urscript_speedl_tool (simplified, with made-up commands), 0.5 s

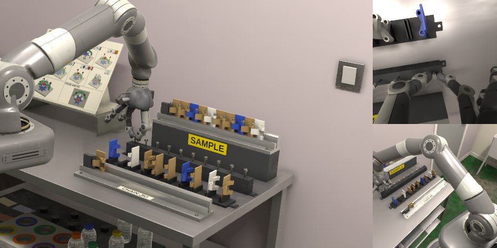R -129 687 2099, -5 100 6, -70 -7 71, 9, tips 0 -18 175, 30 125 157, 0 14 178, -30 122 159. Base. Camera 775, 2 29 96, 100 -8 0

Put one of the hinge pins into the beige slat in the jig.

speedl(in_tool([0.030, -0.003, -0.116, 0.00, 0.01, 0.01]), a=5)
rq_move(255)
set_thumb([0.000, 0.012, -0.005])
set_index([0.000, -0.020, 0.017])
set_middle([0.000, -0.021, -0.011])
set_ring([0.000, -0.024, 0.020])
set_base([0.000, 0.000, 0.000])
